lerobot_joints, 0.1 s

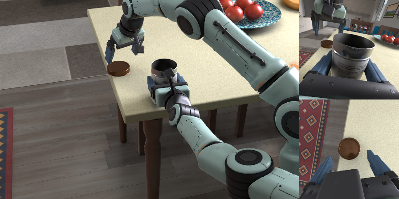R joints 52 39 -26 54 22 43 -7, 205 -793 828, 14 -40 -91, -94 -35 0, 94. L joints -50 113 67 35 60 7 25, 110 -616 820, -5 -99 -10, -100 5 0, 78. Torso joints 263. Camera 421 394 1497, -21 -79 -58, -97 26 0
{"right_j1.pos": 51.6, "right_j2.pos": 38.7, "right_j3.pos": -26.0, "right_j4.pos": 54.4, "right_j5.pos": 21.8, "right_j6.pos": 43.2, "right_j7.pos": -6.6, "right_grip.pos": 100, "left_j1.pos": -50.0, "left_j2.pos": 113.2, "left_j3.pos": 67.3, "left_j4.pos": 34.6, "left_j5.pos": 59.8, "left_j6.pos": 6.5, "left_j7.pos": 24.6, "left_grip.pos": 83, "t1.pos": 262.7}

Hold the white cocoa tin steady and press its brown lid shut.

{"right_j1.pos": 53.8, "right_j2.pos": 44.7, "right_j3.pos": -25.2, "right_j4.pos": 47.6, "right_j5.pos": 22.8, "right_j6.pos": 43.8, "right_j7.pos": -6.0, "right_grip.pos": 100, "left_j1.pos": -50.0, "left_j2.pos": 113.1, "left_j3.pos": 67.2, "left_j4.pos": 34.6, "left_j5.pos": 59.8, "left_j6.pos": 6.6, "left_j7.pos": 24.8, "left_grip.pos": 73, "t1.pos": 262.7}
